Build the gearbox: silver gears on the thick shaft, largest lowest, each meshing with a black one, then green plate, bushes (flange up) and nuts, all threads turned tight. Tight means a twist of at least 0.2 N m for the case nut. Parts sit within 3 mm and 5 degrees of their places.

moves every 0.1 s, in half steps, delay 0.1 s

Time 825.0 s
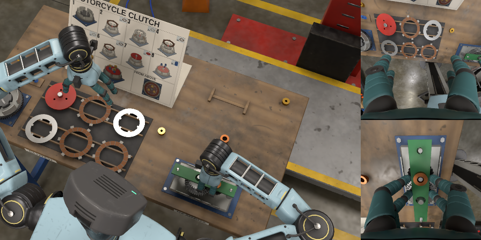C564 R528845362500600500462500408034t518474631i519524632m481524631r481475632e584790311 L440788410500600500596500471112t519566631i519434631m481434631r481566631e374757379

Rt500509497i500485495m500486495r500515495
Rt500508498
Rm500487496
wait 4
R499498496
Re500492500
hold
hold
hold
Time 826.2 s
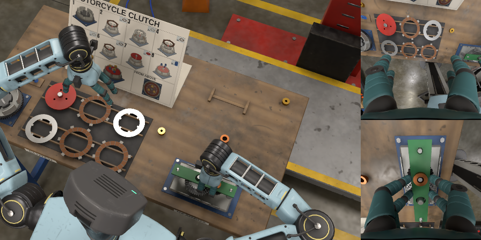C564 R528845362500600500462500408031t518476631i519523631m481523631r481476631e584789310 L440788410500600500596500471112t519566631i519434631m481434631r481566631e374757379

hold
Rt500504499i500493498m500493498r500507498
Rt500499500i500499500m500499500r500499500
R499496498t500498500i500502500m500502500r500498500
R499492498t500496500i500504500m500504500r500496500
Rt500496500i500504500m500504500
Rt500498500r500497500
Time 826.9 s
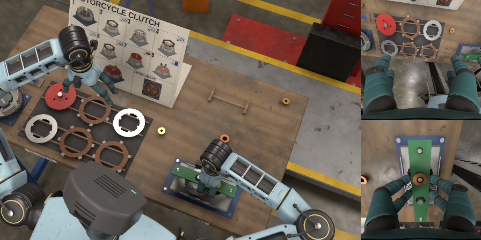C564 R528845362500600500462500408035t518474631i519525631m481525631r481474631e584789310 L440788410500600500596500471112t519566631i519434631m481434631r481566631e374757379

Rt500499500i500503500m500503500
Ri500503500
Rt500499500m500502500r500499500
hold
R499488498
R500468500
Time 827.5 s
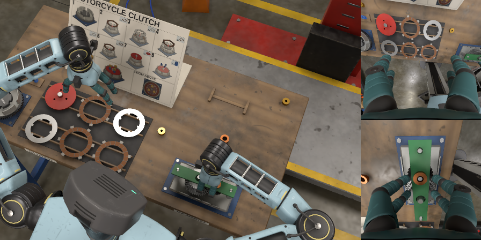C564 R528844362500600500462500408043t518470631i519530631m481529631r481471631e584788310 L440788410500600500596500471112t519566631i519434631m481434631r481566631e374757379

R505458521500508500500t500502500i500497500m500497500r500503500
R512464555500518500500t500505500i500491499m500492499r500509499
R520480589500528500500t500501500i500497500m500498500r500503500
R524500609500534500500t500505500i500493499m500493499r500508499
